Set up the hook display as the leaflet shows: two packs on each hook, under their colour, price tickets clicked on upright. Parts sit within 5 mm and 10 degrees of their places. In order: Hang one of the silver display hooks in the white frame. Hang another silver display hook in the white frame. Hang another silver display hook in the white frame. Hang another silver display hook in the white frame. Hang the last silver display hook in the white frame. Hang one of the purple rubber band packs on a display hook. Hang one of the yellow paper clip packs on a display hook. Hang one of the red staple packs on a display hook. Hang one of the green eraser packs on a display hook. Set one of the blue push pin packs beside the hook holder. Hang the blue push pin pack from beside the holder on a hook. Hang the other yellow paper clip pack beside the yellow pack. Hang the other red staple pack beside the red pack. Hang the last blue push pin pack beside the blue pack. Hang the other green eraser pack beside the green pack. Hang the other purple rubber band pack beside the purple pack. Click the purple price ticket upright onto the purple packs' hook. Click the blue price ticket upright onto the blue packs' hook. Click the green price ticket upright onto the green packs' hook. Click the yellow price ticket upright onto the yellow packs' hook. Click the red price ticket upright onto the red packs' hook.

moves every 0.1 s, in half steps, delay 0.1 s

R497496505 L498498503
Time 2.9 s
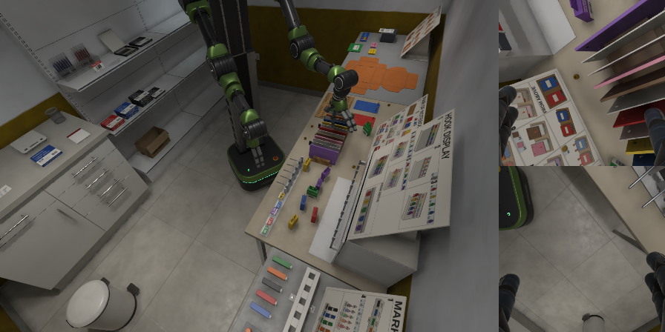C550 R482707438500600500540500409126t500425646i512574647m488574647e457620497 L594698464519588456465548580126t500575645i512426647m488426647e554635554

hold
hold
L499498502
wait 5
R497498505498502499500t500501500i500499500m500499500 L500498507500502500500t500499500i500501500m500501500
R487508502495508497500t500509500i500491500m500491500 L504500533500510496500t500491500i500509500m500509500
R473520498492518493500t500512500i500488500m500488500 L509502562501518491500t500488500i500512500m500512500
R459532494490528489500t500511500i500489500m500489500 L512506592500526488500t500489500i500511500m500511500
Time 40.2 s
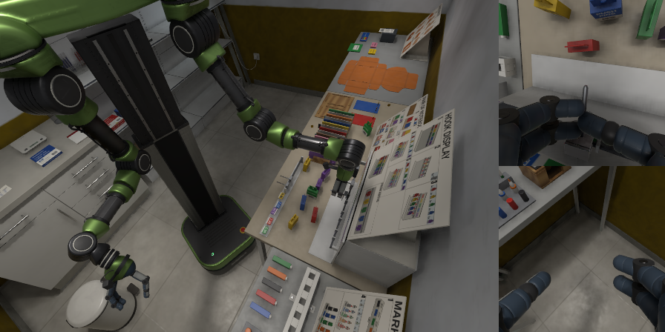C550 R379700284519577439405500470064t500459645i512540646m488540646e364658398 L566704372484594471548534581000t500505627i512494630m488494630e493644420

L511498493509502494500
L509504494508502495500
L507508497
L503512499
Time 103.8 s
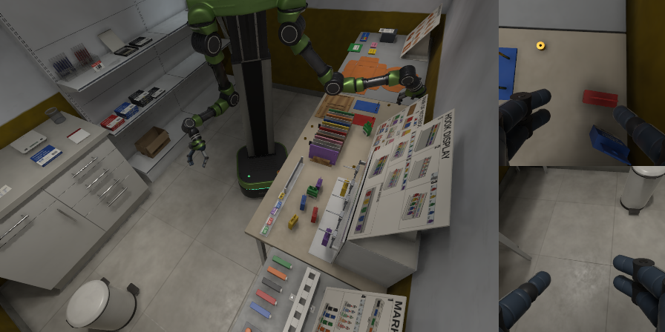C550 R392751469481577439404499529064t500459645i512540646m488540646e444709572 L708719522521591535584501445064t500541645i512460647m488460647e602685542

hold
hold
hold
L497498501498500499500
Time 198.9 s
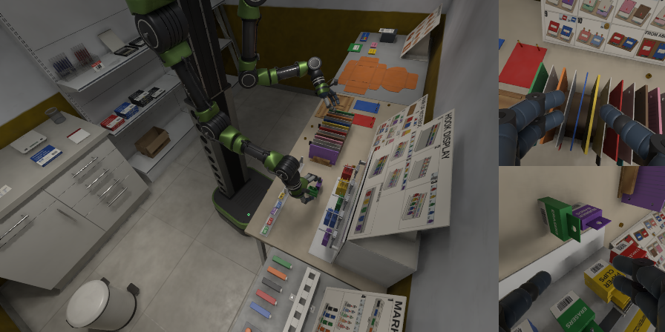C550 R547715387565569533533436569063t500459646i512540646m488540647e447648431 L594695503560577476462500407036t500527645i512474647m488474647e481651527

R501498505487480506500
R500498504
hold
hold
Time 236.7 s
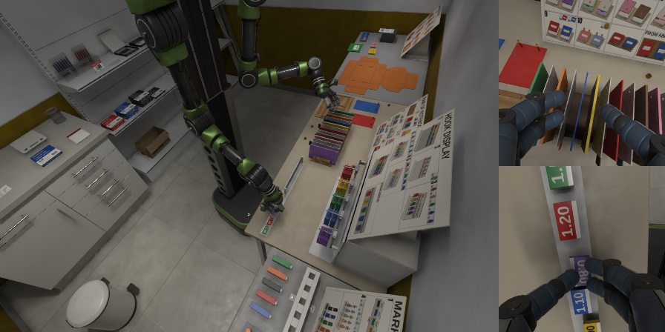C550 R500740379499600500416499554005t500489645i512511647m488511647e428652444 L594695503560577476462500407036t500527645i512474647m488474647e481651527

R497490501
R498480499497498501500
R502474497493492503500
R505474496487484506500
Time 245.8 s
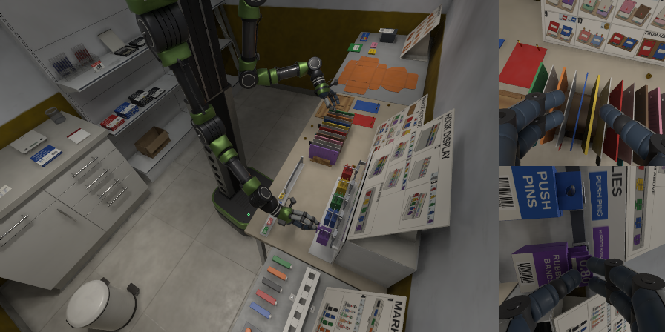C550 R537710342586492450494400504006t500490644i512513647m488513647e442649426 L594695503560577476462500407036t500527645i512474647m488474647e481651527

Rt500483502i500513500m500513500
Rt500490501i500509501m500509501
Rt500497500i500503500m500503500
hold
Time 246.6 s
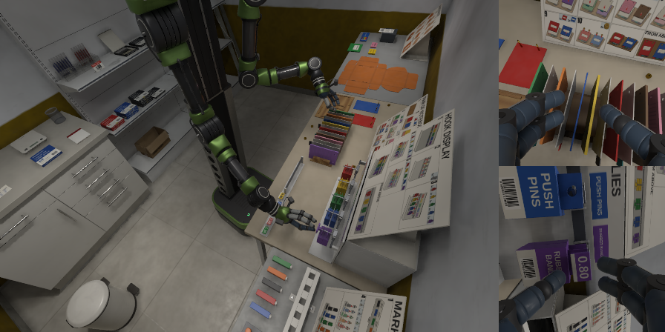C550 R534711343586493450494400504032t500475645i512524646m488524646e440649428 L594695503560577476462500407036t500527645i512474647m488474647e481651527

R444512550512500519500
R455514547516500528500
R468516541518500532500
R476518539519500535500
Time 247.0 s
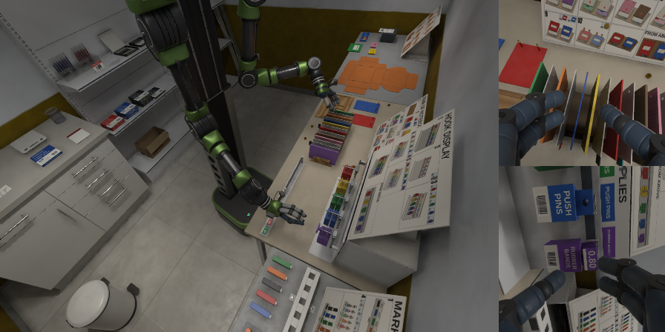C550 R526713351587507450506400497032t500475645i512524646m488524646e432652438 L594695503560577476462500407036t500527645i512474647m488474647e481651527

R477520538520500536500
R479518539520500536500
R477518538520500536500
R477516538519500535500
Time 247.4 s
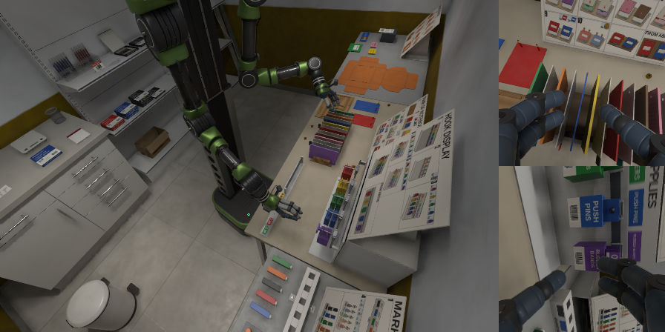C550 R522717358583530453526405485032t500475645i512524646m488524646e428652443 L594695503560577476462500407036t500527645i512474647m488474647e481651527

R479516539519500535500
R479518539520500536500
R481518540520500536500
R482518538520500536500
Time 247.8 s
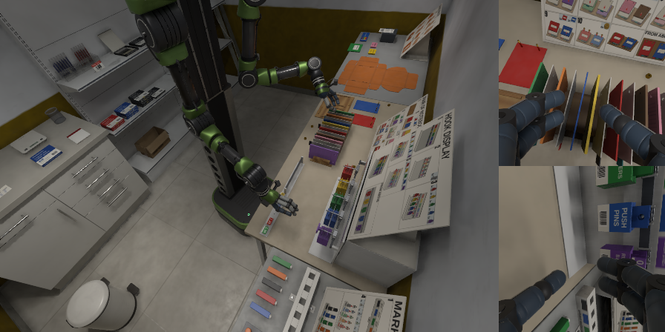C550 R518721364574552457545414474032t500475645i512524646m488524646e428652444 L594695503560577476462500407036t500527645i512474647m488474647e481651527

R482518538520500536500
R480518537521500534500
R480518537521500534500
R479520539521500534500
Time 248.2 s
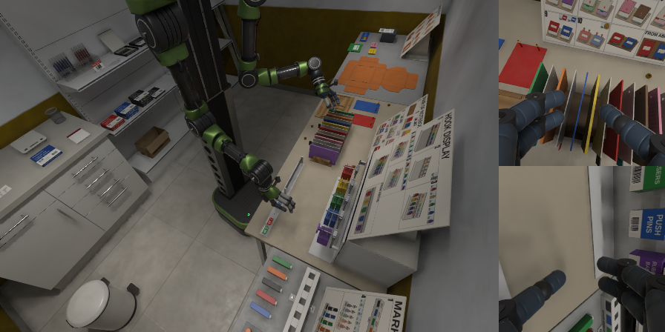C550 R515724371562570465561429465032t500475645i512524646m488524646e430652442 L594695503560577476462500407036t500527645i512474647m488474647e481651527

R480520537520500536500
R482518538520500536500
R482518538520500536500
R482518538520500536500
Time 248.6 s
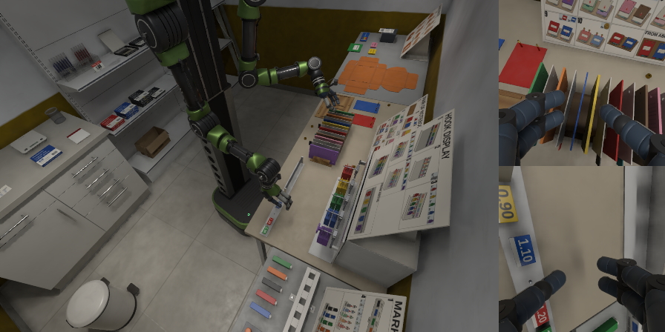C550 R511728377545585474573448457032t500475645i512524646m488524646e434652439 L594695503560577476462500407036t500527645i512474647m488474647e481651527

R482520538520500536500
R483518536520500533500
R483516532517500529500
R485512524514500523500
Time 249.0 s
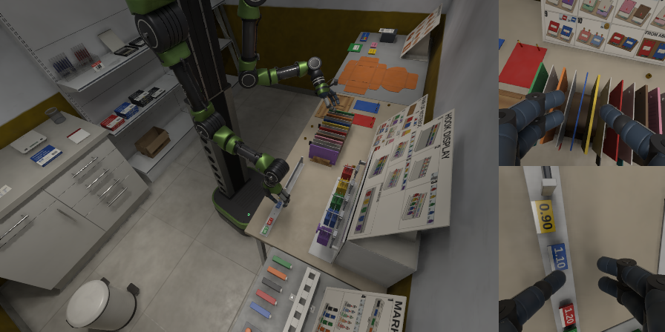C550 R508732384527595484582469452032t500475645i512524646m488524646e440651435 L594695503560577476462500407036t500527645i512474647m488474647e481651527

R490508517510498515500
hold
R497500505502500504500
hold
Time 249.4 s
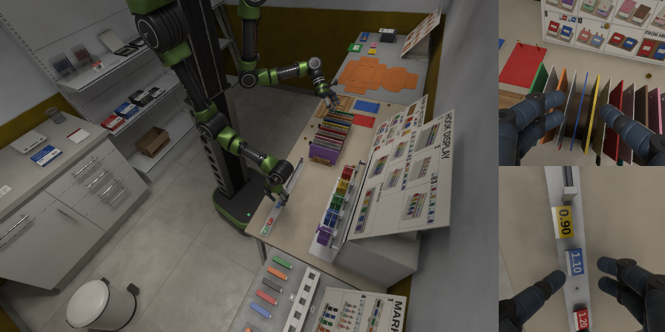C550 R506733387519598490585479451032t500475645i512524646m488524646e444649432 L594695503560577476462500407036t500527645i512474647m488474647e481651527

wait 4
R497500501
hold
hold
R498506499503500507500t500505500i500496500m500496500
R501512498508500514500
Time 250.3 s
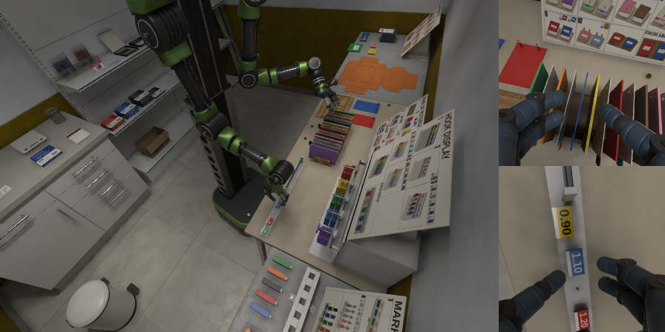C550 R506734387518598490584479451032t500475645i512524646m488524646e445649432 L594695503560577476462500407036t500527645i512474647m488474647e481651527

R504516498511500521500t500505500i500496500m500496500
R504516498513500522500t500503499
R503518499511500521500t500511496i500492498m500492498
R502520501510500518500t500503500i500499500m500498500
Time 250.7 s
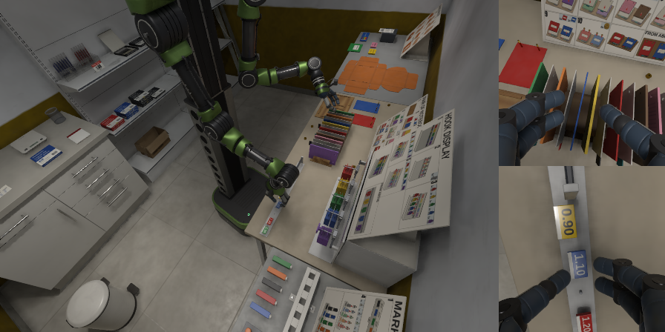C550 R507736386509599495586490450023t500480645i512520646m488520646e452646427 L594695503560577476462500407036t500527645i512474647m488474647e481651527

R499518502t500508497i500494498m500494498
R499516502503500507500t500495502i500502501m500502501
R496510502
hold
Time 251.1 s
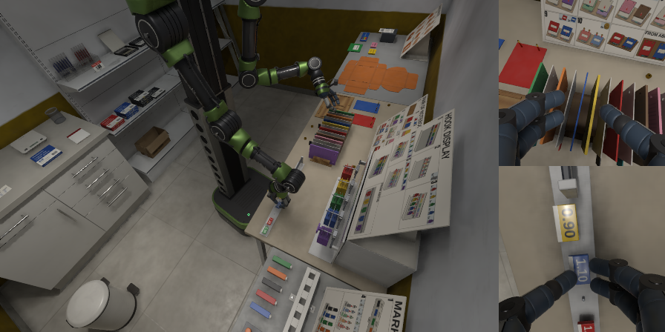C550 R507740386501600500586499450011t500487643i512515645m488515645e460642422 L594695503560577476462500407036t500527645i512474647m488474647e481651527

Rt500497501m500502501
hold
hold
Rt500504500i500496500m500495500
hold
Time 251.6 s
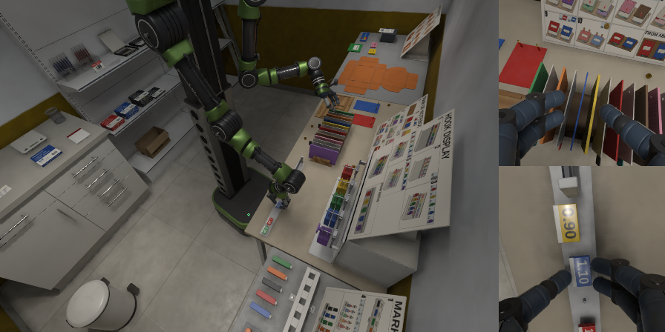C550 R507740386500600500586500450020t500481645i512518646m488518647e460642421 L594695503560577476462500407036t500527645i512474647m488474647e481651527

Rt500505500i500496500m500495500
Rt500505500i500496500m500495500
Rt500505500i500496500m500495500
Rt500505500i500496500m500499500
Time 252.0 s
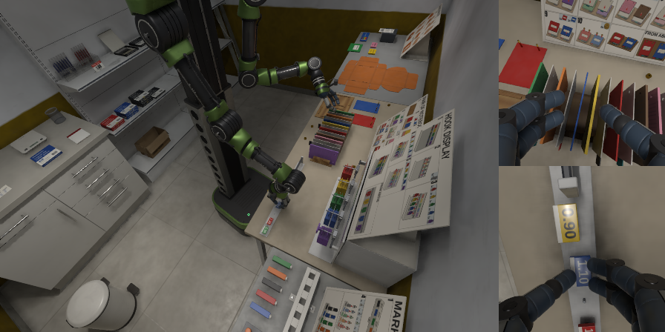C550 R507740386500600500586500450010t500486646i512513646m488513647e460642421 L594695503560577476462500407036t500527645i512474647m488474647e481651527

Rt500505500i500495500
Rt500503500i500500501
Rt500510495i500492496m500490496
Rt500520489i500484492m500482492
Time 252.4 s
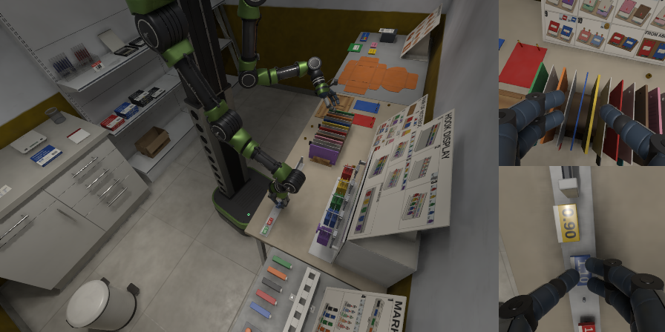C550 R507740386500600500586500450006t500489646i512512647m488512647e460642421 L594695503560577476462500407036t500527645i512474647m488474647e481651527

Rt500527482i500477488m500476488
Rt500527483
hold
hold
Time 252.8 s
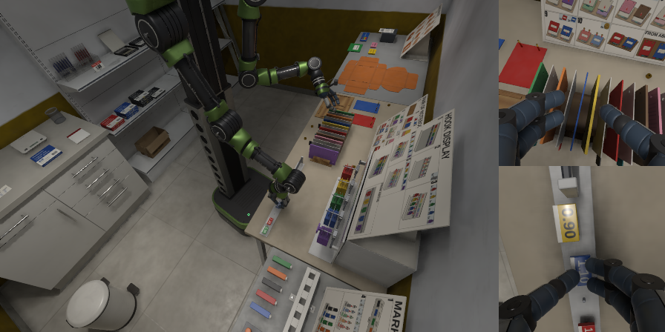C550 R507740386500600500586499450005t500489645i512512647m488512647e460642421 L594695503560577476462500407036t500527645i512474647m488474647e481651527

R499494502
R499486502
R501478498499500495500
R504474498495500490500
R509474494491500480500
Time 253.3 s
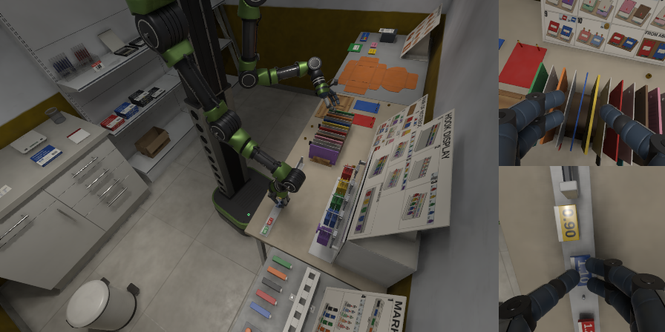C550 R507738386502600499586498450005t500489645i512512647m488512647e459643422 L594695503560577476462500407036t500527645i512474647m488474647e481651527

R510474492485500475500
R514474488480500467500
R517474487478500463500
R517472487477500460500
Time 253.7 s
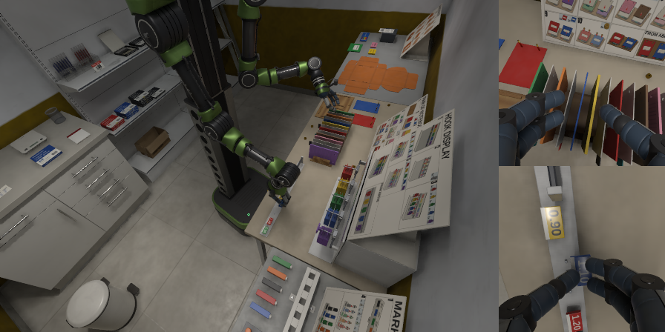C550 R510734384517598491585481451005t500490645i512512647m488512647e451647428 L594695503560577476462500407036t500527645i512474647m488474647e481651527

R518472485478500459500
R518472485478500459500
R520474486477500458500
R520474486475500459500
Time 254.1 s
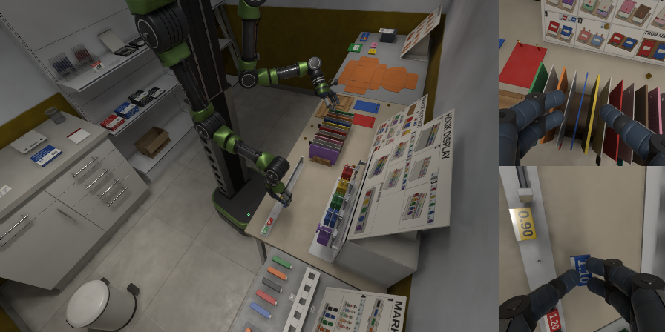C550 R514729381539590478577456455005t500490645i512512647m488512647e440651435 L594695503560577476462500407036t500527645i512474647m488474647e481651527

R520474486475500459500
R520472486477500460500
R520474486478500459500
R520474486478500459500
